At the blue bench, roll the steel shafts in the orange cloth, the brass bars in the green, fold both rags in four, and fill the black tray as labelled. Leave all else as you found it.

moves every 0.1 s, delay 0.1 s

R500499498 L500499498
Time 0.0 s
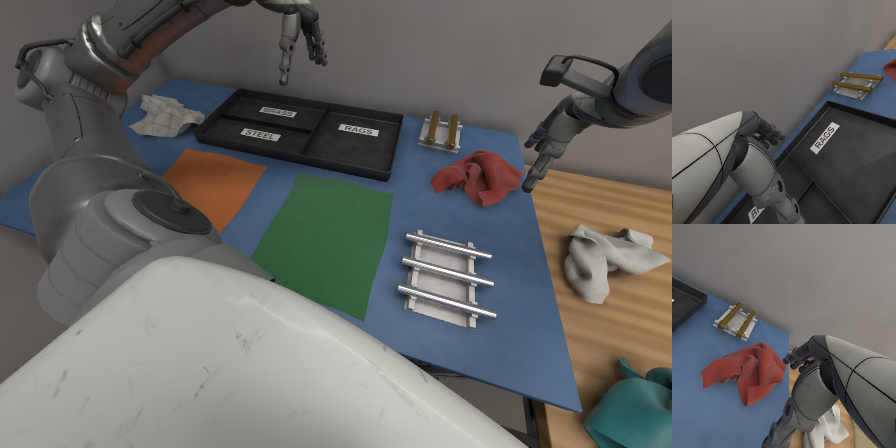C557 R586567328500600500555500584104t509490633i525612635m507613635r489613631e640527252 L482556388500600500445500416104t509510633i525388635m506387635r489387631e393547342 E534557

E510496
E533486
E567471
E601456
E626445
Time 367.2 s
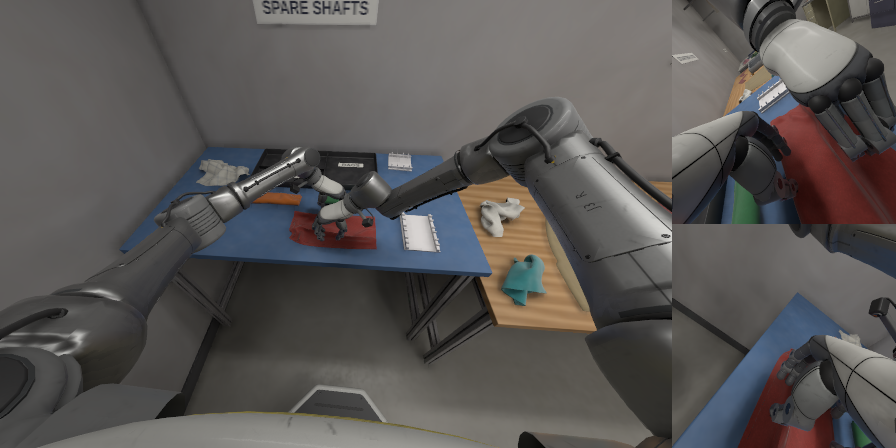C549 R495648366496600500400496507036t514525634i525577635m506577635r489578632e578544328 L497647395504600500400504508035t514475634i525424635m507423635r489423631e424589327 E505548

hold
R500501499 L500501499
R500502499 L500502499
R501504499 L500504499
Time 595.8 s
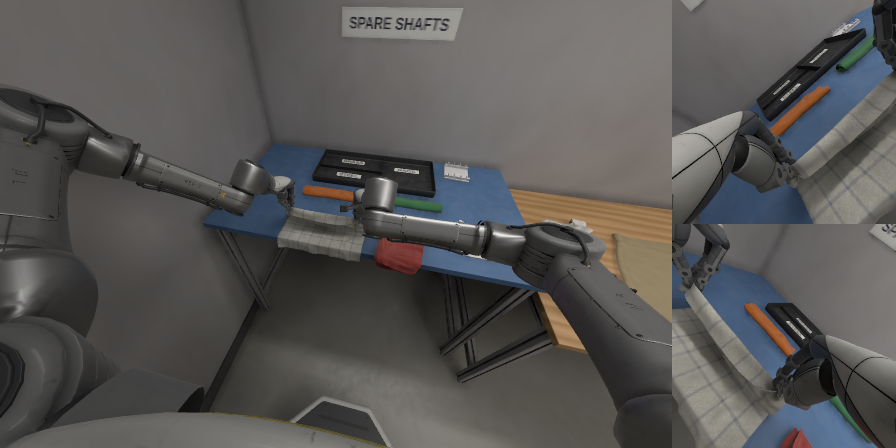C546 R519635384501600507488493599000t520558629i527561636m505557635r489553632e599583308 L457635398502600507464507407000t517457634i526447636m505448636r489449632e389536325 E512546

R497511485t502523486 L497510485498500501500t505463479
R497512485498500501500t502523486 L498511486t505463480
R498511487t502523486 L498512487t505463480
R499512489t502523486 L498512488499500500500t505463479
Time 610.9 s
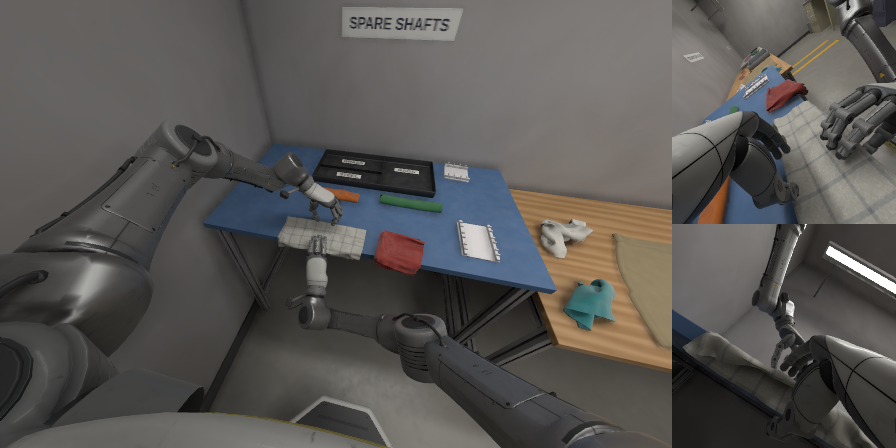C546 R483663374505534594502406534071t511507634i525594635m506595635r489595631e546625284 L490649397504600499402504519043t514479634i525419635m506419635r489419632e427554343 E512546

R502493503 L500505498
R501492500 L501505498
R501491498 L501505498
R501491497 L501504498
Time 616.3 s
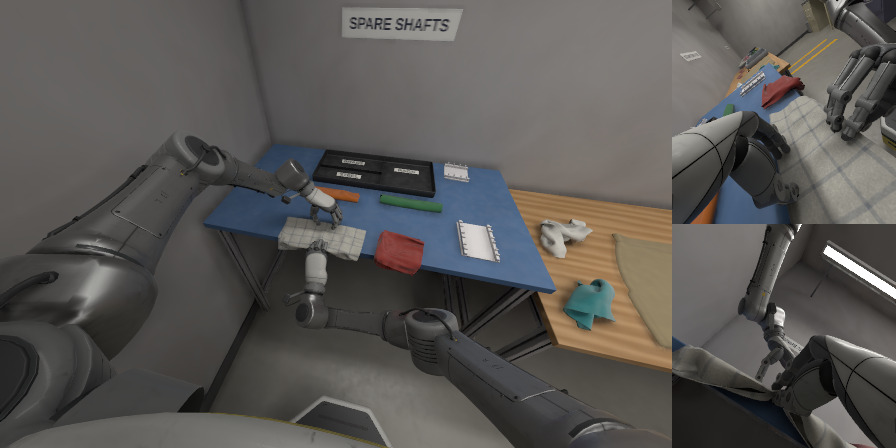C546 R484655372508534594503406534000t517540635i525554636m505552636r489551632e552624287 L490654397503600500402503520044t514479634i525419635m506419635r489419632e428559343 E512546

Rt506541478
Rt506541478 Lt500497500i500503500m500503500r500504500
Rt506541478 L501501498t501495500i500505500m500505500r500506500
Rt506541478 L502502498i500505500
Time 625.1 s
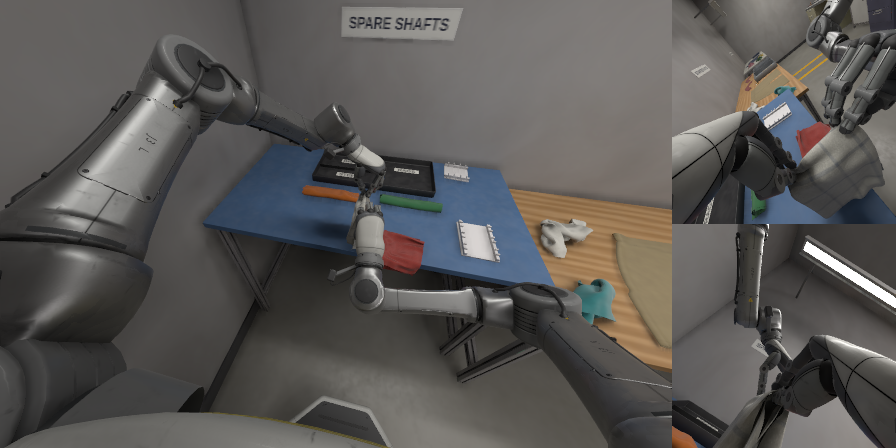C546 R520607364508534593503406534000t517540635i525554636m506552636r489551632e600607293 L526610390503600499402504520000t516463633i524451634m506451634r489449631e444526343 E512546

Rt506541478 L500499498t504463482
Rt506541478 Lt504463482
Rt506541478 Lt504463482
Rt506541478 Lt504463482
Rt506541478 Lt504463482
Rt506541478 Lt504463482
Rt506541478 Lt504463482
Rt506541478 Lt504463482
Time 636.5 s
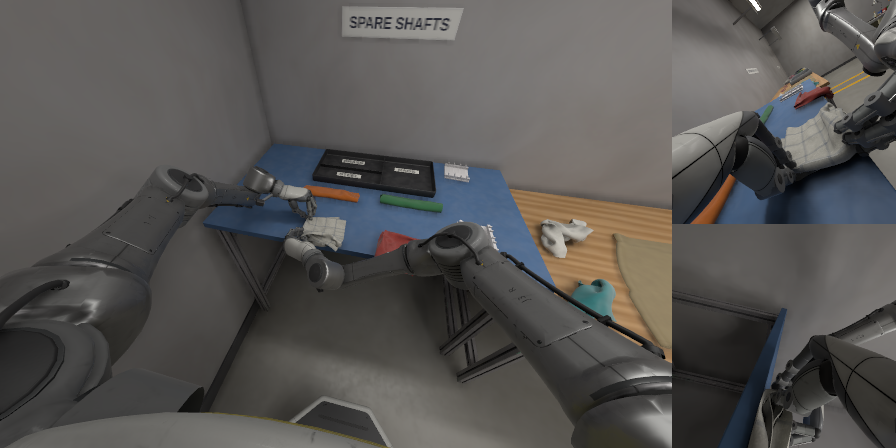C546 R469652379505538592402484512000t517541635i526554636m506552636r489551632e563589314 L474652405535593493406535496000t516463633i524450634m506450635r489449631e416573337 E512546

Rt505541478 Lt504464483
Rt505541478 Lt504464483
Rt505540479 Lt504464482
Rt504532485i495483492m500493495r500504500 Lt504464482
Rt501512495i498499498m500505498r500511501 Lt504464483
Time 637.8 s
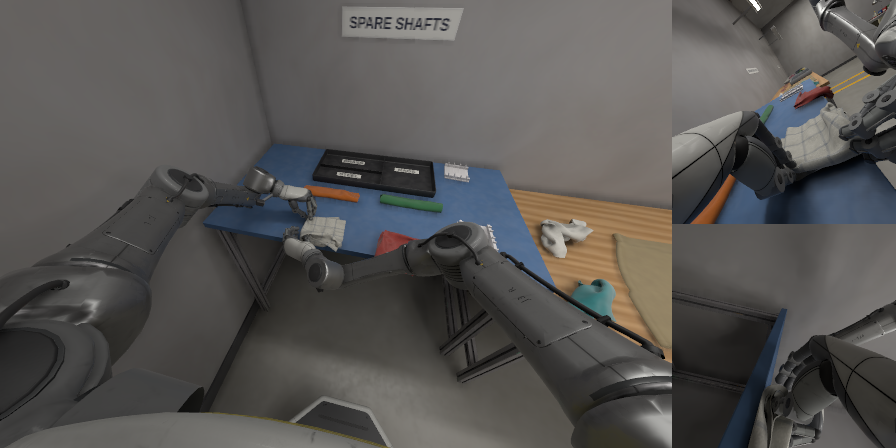C546 R469652379505538592402484512018t516533634i525568635m507568635r489568632e563589314 L475652405535593493406535496000t516463633i525450634m506450635r489449631e416573337 E512546

R498499498 Lt504464482
R498499498 Lt504464482
R498499497 Lt504464483
R499499496 Lt504464483
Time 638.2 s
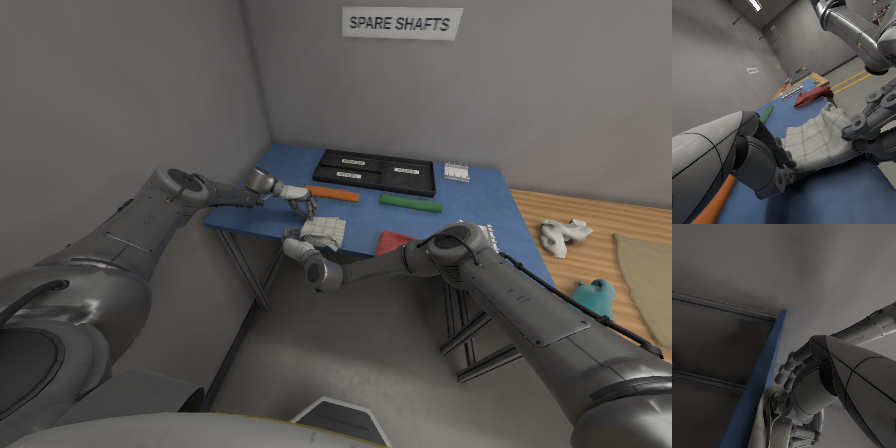C546 R467652378505538592402484512017t516534634i525568635m506567635r489568632e562589314 L475652405535593493406535496000t516463633i525450634m506450635r489449631e416573337 E512546

R499499494 Lt504464482
R499499493e497500500 Lt504464482
R498499492e496499500 Lt504464482
R498498491 Lt504464483
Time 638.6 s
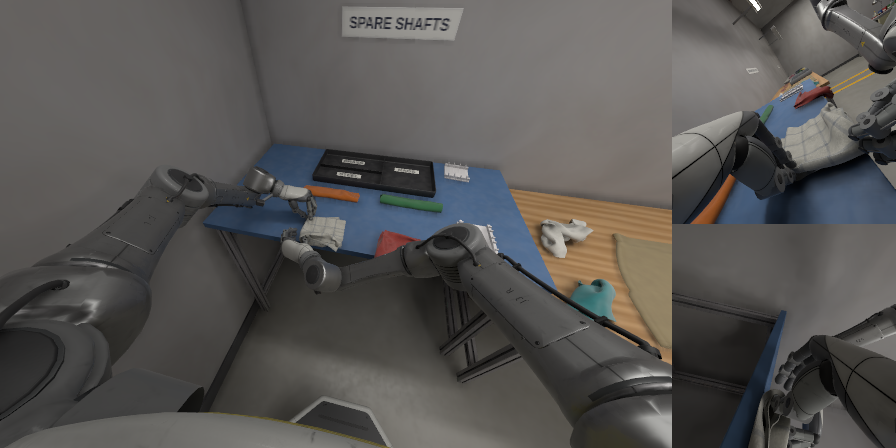C546 R467652377505538592402484512017t516534634i525567635m506567635r489568632e562589313 L475652405535593493406535496000t516463633i525450634m506450635r489449631e416573337 E512546

R498499490 Lt504464483
R499499491 Lt504464482
R499499491 Lt504464482
R499499491 Lt504464483
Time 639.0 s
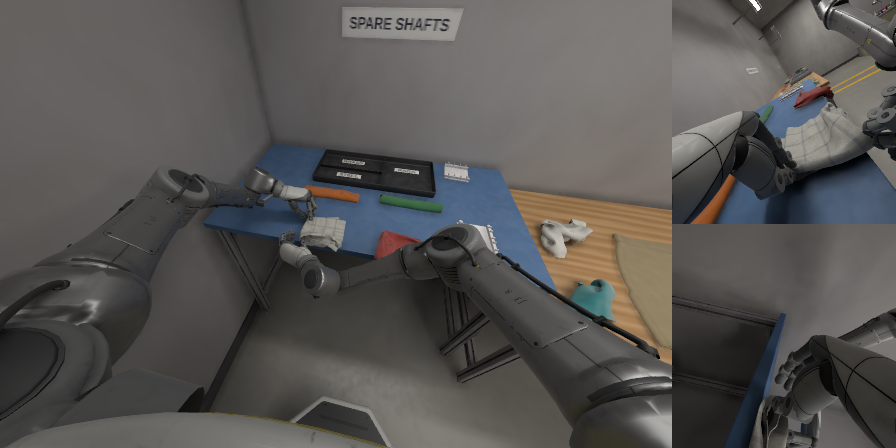C546 R466652373505538592402484512017t516534634i525568635m506567635r489568632e562590313 L475652405535593493406535496000t516463633i525450634m506450635r489449631e417574337 E512546

R498499491 Lt504464483
R498499491 Lt504464482
R499499490 Lt504464482
R499499490501501501500 Lt504464482
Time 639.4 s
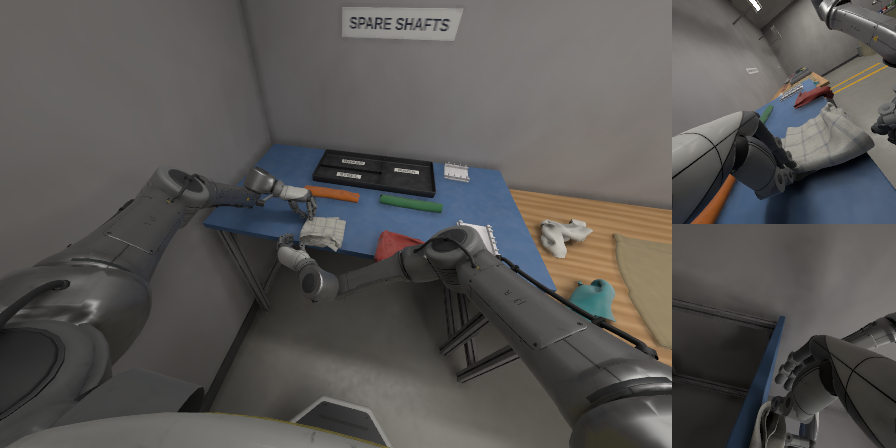C546 R465652370505538592402484512017t516534634i525567635m506567635r489568632e562591313 L475652405535593493406535496000t516463633i525450634m506450635r489449631e417574337 E512546

R500499489501502504500e499506497 Lt504464483
R501499487501503507500 Lt504464483
R502499485501503509500 Lt504464483
R503499484501504510500 Lt504464482
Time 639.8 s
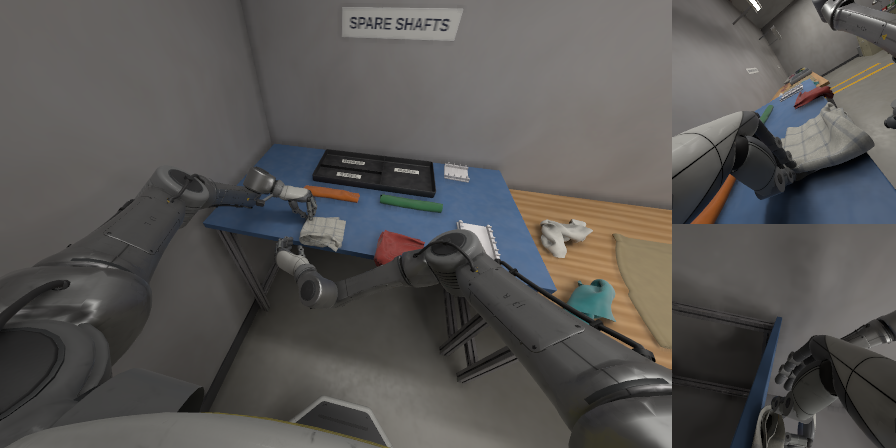C546 R465652365506538593404477515017t516534634i525567635m506567635r489568632e562595311 L475652405535593493406535496000t516463633i525450634m506450635r489449631e417574337 E512546

R503499485501504510500 Lt504464482
R503499486501504510500 Lt504464482
R502499489501503508500 Lt504464483
R502499492501502505500 Lt504464483
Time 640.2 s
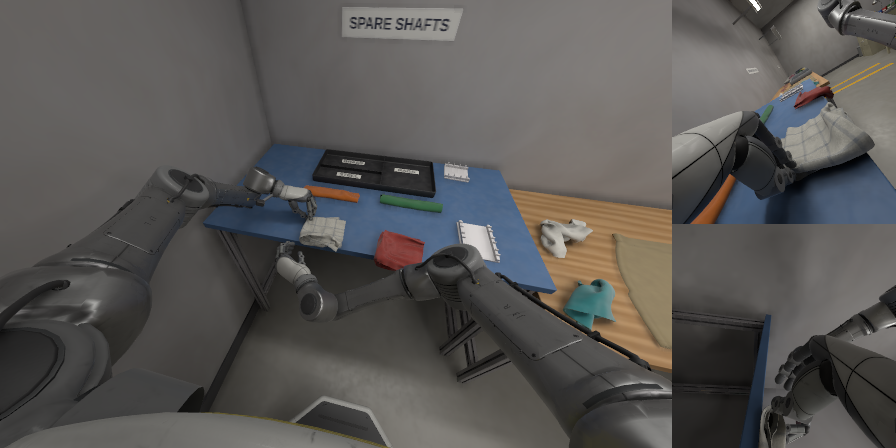C546 R466652361505538592408465519017t516534634i525567635m506567635r489568632e564600308 L475652405535593493406535496000t516463633i525450634m506450635r489449631e417574337 E512546

Lt504464482
Lt504464482
Lt504464482
Lt504464483
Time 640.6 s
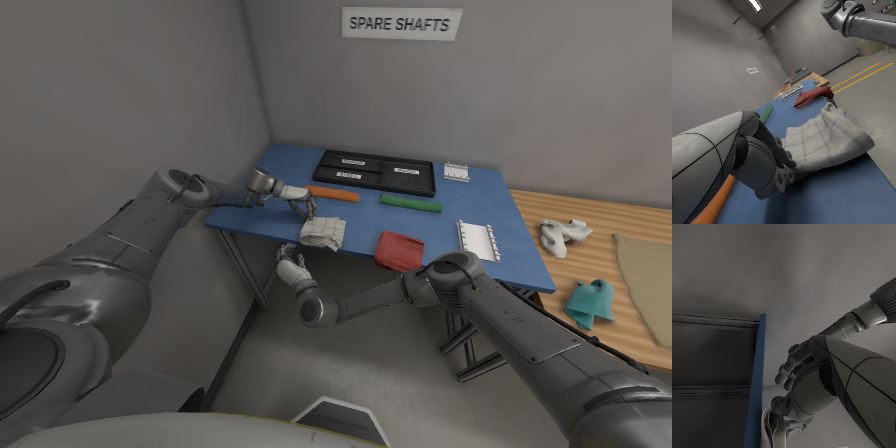C546 R466652359505537593410461521017t516534634i525568635m506567635r489568632e564602307 L475652405535593493406535496000t516463633i525450634m506450635r489449631e417574337 E512546

Rt500498500i500502500m500502500r500502499 Lt504464483
R501499500500500499500t499495500i500505500m500505500r500505499 Lt504464482
R501499503501500498500r500505500 Lt504464482
R500500508501499495500e495491506 Lt504464482
R500500512502498492500 Lt504464483
R500499515502498490500 Lt504464483
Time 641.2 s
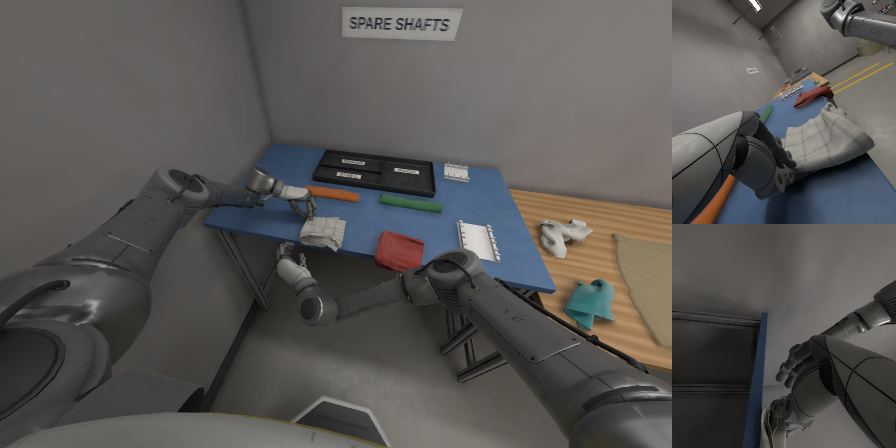C546 R466652361506536593408466519027t515529634i525572635m506572635r489573631e563599309 L475652405535593493406535496000t516463633i525450634m506450635r489449631e416574337 E512546

R501499516502498489500 Lt504464482
R501500515501497490500 Lt504464482
R501500515501498491500 Lt504464482
R502499513501499494500 Lt504464483
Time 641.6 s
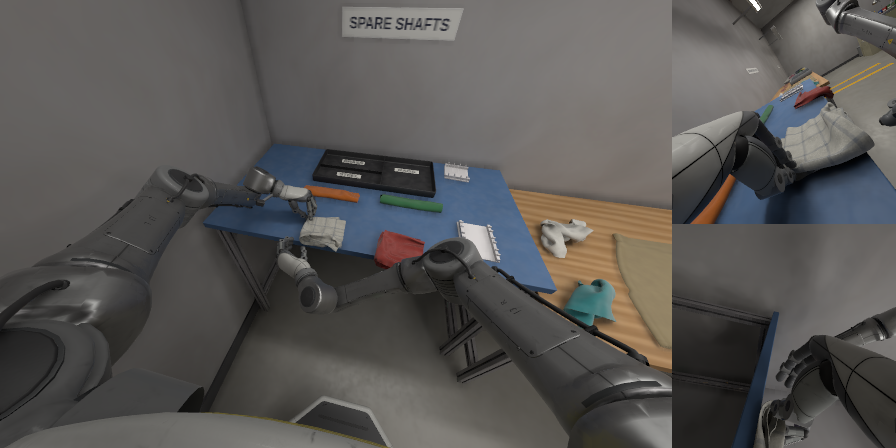C546 R466652368508532594404479516027t515529634i525572635m506572635r489573631e561595311 L475652405535593493406535496000t516463633i525450634m506450635r489449631e417574337 E512546

R502499512501499497500e495492504 Lt504464483
R503499511 Lt504464482
R503499510500500499500 Lt504464482
R504499509 Lt504464482
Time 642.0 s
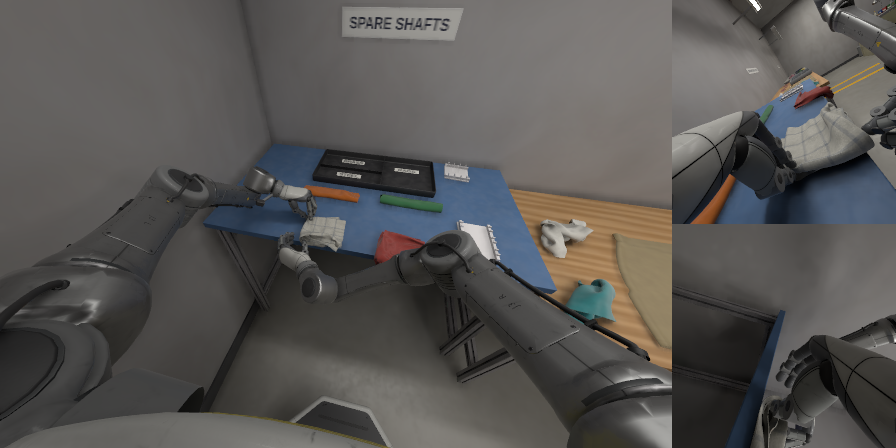C546 R466653374509531595403483514027t515529634i525572635m506572635r489573631e560592312 L475652405535593493406535496000t516463633i525450634m506450635r489449631e417573337 E512546

R503499509500500500500 Lt504464482
R503499509 Lt504464483
R503499508 Lt504464483
R503499507 Lt504464482
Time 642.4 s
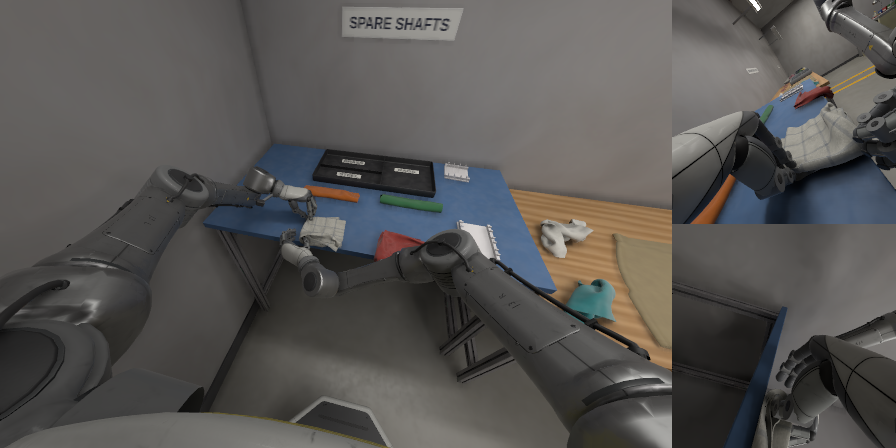C546 R467653378509531595402484515027t515529634i525572635m506572635r489573632e559592312 L475652405535593493406535496000t516463633i525450634m506450635r489449631e416573337 E512546

R502499504 Lt504464482
Lt504464482
Lt504464482
Lt504464482
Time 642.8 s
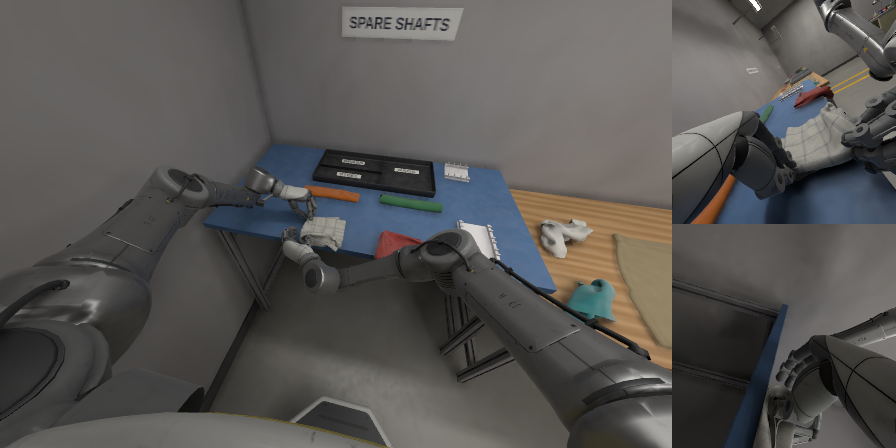C546 R468653380509531595402483515027t515529634i525572635m506572635r489573632e559592312 L475652405535593493406535496000t516463633i525450634m506450635r489449631e416573337 E512546

Lt504464483
Rt500502500i500499500m500499500r500498500 Lt504464483
Rt501506500i500496500m500495500r500495500 Lt504464482
R501498500500500501500r500495500 Lt504464482
R501498501499501502500t501505500i500496500m500495500r500494500 Lt504464482
R501498501499501503500t501504500i500496500m500495500r500494500 Lt504464482
R501498500499501504500t501504500i500496500m500495500r500494500 Lt504464482
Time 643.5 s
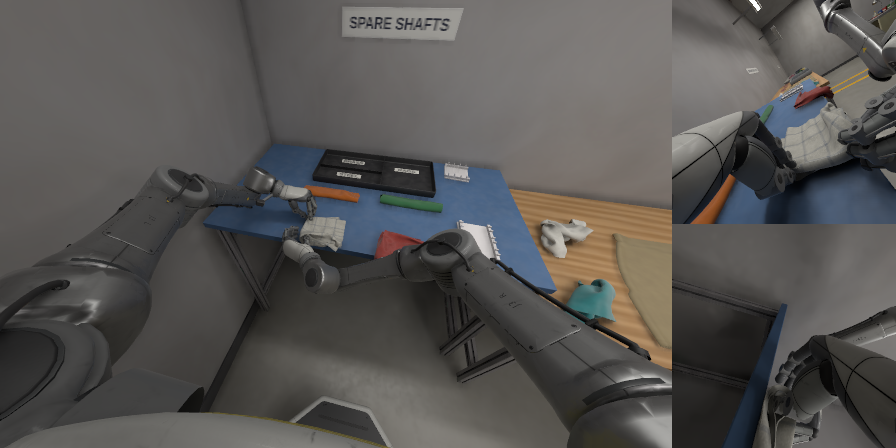C546 R468653380509532594403482516016t516535634i525568635m506567635r489566632e559592312 L475652405535593493406535496000t516463633i525450634m506450635r489449631e416573337 E512546

R502498500500501504500t501504500i500496500m500495500r500494500 Lt504464482
R502498500500501503500t501504500i500495500m500495500r500494500 Lt504464482
R501498501500501503500t501504500i500495500m500495500r500494500 Lt504464482
R501498501499501503500t501504500i500495500m500495500r500494500 Lt504464482
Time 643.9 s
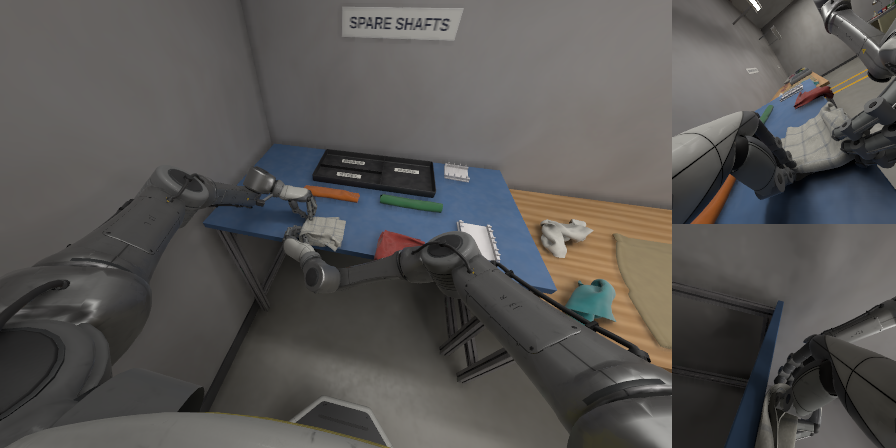C546 R468652381509533594404478517006t517540634i525563635m506561635r489559632e560593311 L475652405535593493406535496000t516463633i525450634m506450635r489449631e416573337 E512546

R501498500499501503500t501504500i499495500m500495500r500494500 Lt504464482
Rt501505500i499494500m500494500 Lt504464482
R501498499t501507500i499494500m500493499 Lt504464482
Rt501503499i500493499 Lt504464482
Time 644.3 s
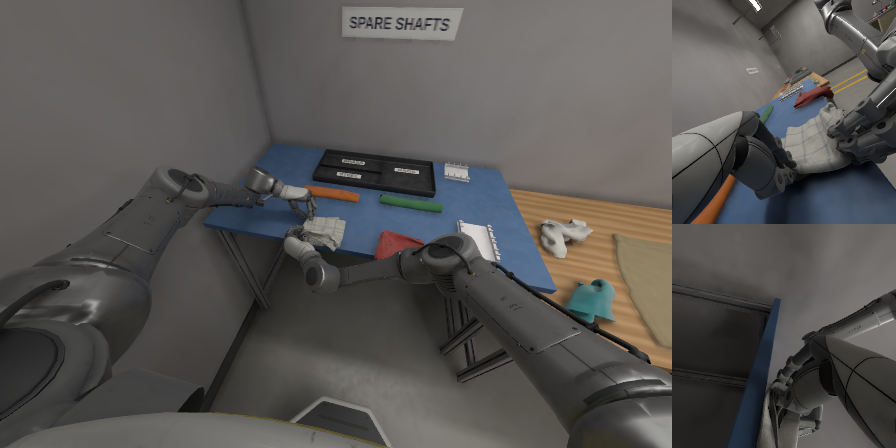C546 R468652382509534593405475518001t517540635i525559636m506557637r489552632e560594311 L475652405535593493406535496000t516463633i525450634m506450635r489449631e416573337 E512546

Rt502513496i499493497m500494497 Lt504464482
Rt504529489i496484494m499489494 Lt504464482
Rt506544479i494480490m499485492 Lt504464482
Rt507548475i494477488m498484491 Lt504464482
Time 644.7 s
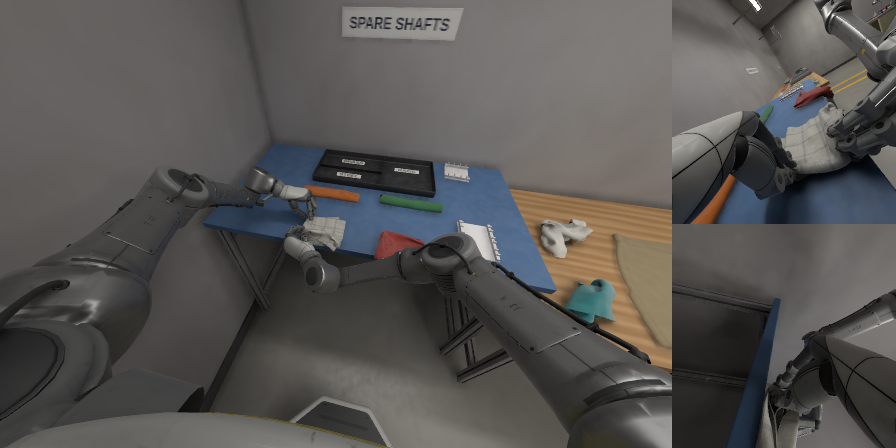C546 R468652382509534594405475518000t517539636i524554636m506556637r489551632e560594311 L475652405535593493406535496000t516463633i525450634m506450635r489449631e416573337 E512546

Rt507546476 Lt504464482
Rt506544476 Lt504464482
Rt506543476 Lt504464482
Rt506543476 Lt504464482
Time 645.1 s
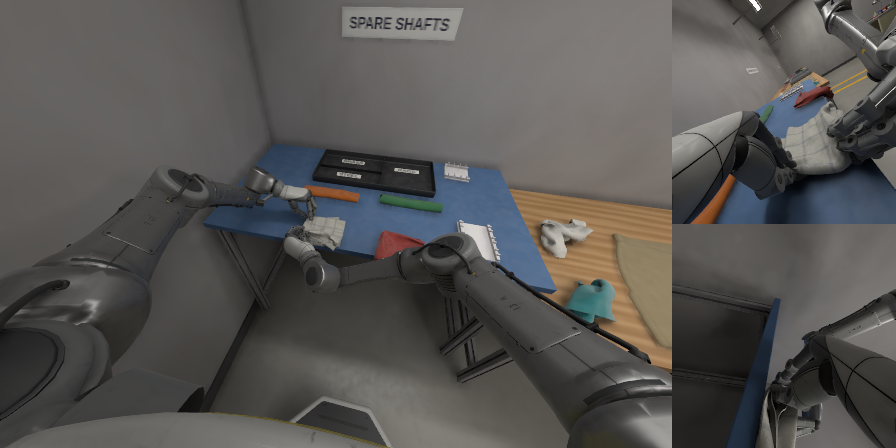C546 R468652382509534594405475518000t517544635i527556636m508555637r489551632e560594311 L475652405535593493406535496000t516463633i525450634m506450635r489449631e416573337 E512546

Rt506543476 Lt504464482
Rt506543477 Lt504464482
Rt506543476 Lt504464482
R501497499500500501500t506543476 L501497498t504464482
R502496499500501502500t506543476 L501496498t504464482
R503493499500501504500t506543476e501498501 L502494497500501501500t504464482
R504490498500502505500t506543476e503498501 L503491497t504464482
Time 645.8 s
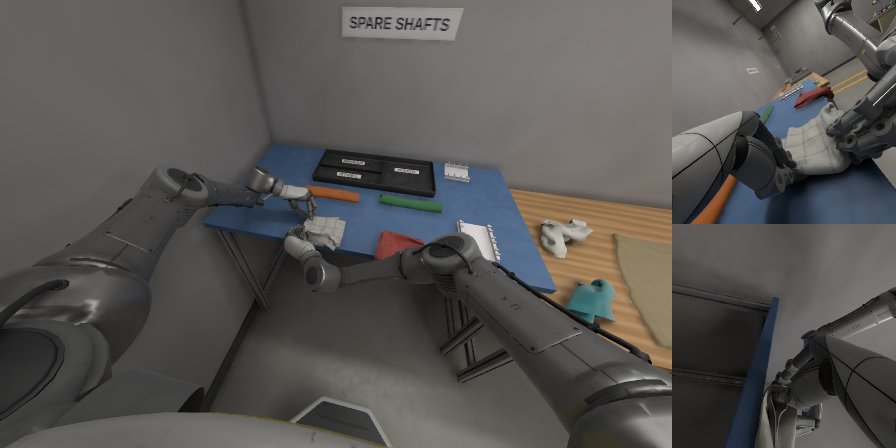C546 R469651382509535593406472519000t517544635i527556636m508555637r489551632e561594311 L475651405534594493406534496000t516463633i525450634m506450635r489449631e416573337 E512546

R505486498500503507500t506543476e505499501 L505487497501501502500t504464482
R506485497500503508500t506543476e507501500 L506486496501500503500t504464482
R507483497500503509500t506543476e508500499 L506484496501500503500t504464482e500484505
R507483497500504510500t506543476e507501499 L506484497501501502500t504464482e504485503
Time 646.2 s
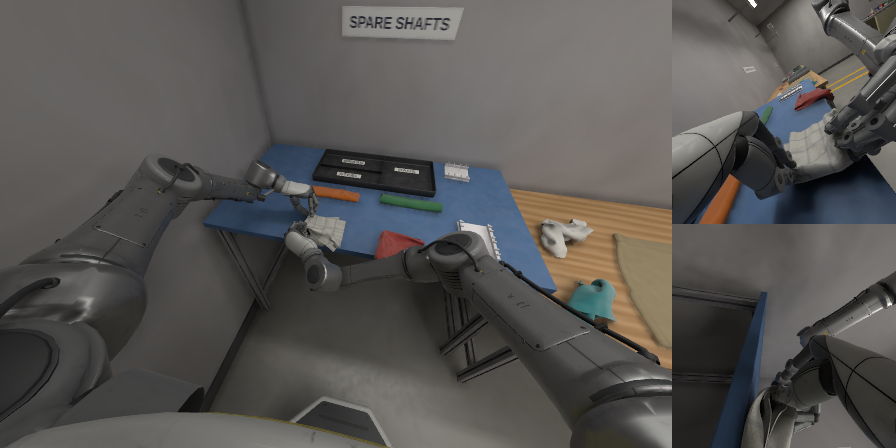C546 R471646381509536593410464523000t517544635i527556636m508555637r489551632e563593312 L476647405531595493405531497000t516463633i525450634m506450635r489449631e415568337 E512546

R507482498500504511500t506543476 L508483497501501502500t504464482
R509481498500505511500t506543476 L509483496502500503500t504464482
R512479497500505512500t506543476 L510481496503500503500t504464482
R512478495500506513500t506543476 L512479495503500503500t504464482
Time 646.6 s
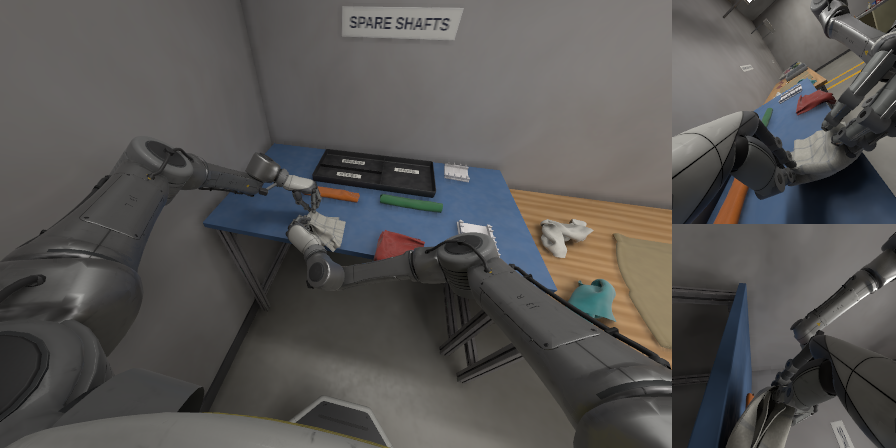C546 R473639381509539592418451529000t517544635i527556636m509555637r489551632e567593311 L479641404528596496404528498000t516463633i525450634m506450635r489449631e414560338 E512546

R514477496500506514500t506543476 L514478495503500503500t504464482
R514477496500507515500t506543476e510503497 L515477495503500503500t504464482
R516477497500507515500t506543476 L515478495503500503500t504464482
R515477497500507514500t506543476 L515478495503500503500t504464482
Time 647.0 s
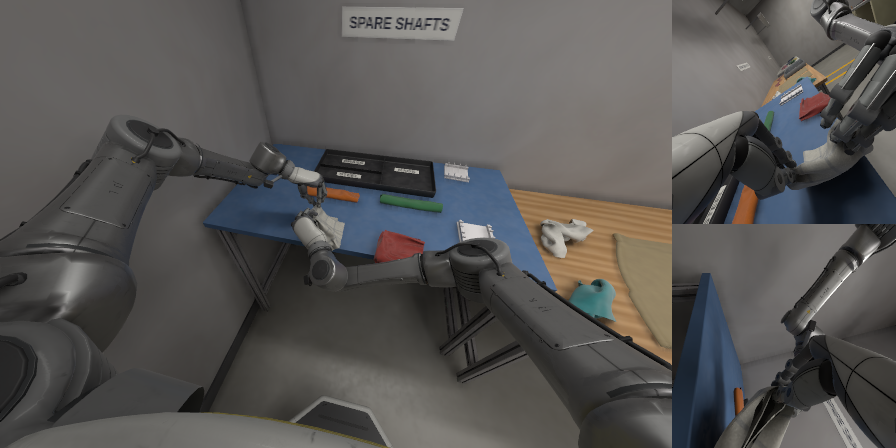C546 R480629380508542590434434537000t517544635i527556636m509555637r489551632e574595310 L485631403523597500403523499000t516463633i525450634m506450635r489449631e412548339 E512546

R515477496500506513500t506543476 L516478495503500503500t504464482
R515478495500506512500t506543476 L516478495503500502500t504464482
R516478495500506512500t506543476e510502497 L517479495503500502500t504464482
R517479496500506511500t506543476e510500498 L517480494503500502500t504464482
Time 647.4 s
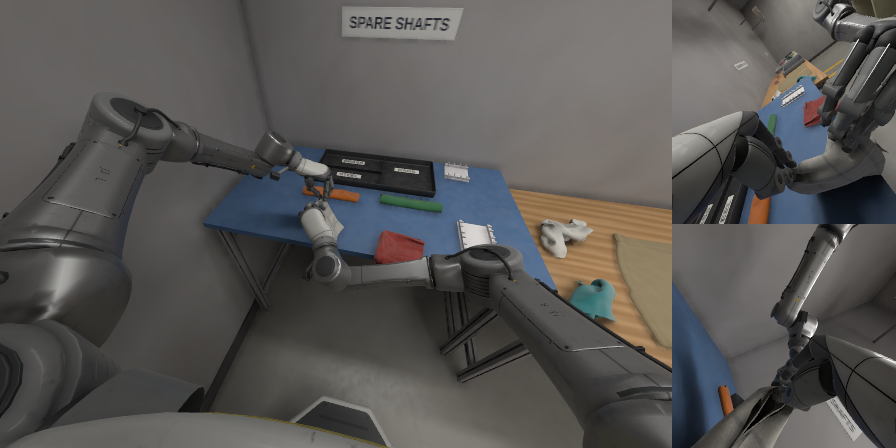C546 R486620378508545589450425543000t517544635i527556636m509555637r489551632e579597308 L491623402520598504402520500000t516463633i525450634m506450635r489449631e413540339 E512546

R518479497500505510500t506543476 L518479495503500501500t504464482
R518479497499505509500t506543476 L518479495503500501500t504464482
R518479496499506509500t506543476 L518480495503500501500t504464482
R517479495499506509500t506543476 L518480495502500502500t504464482
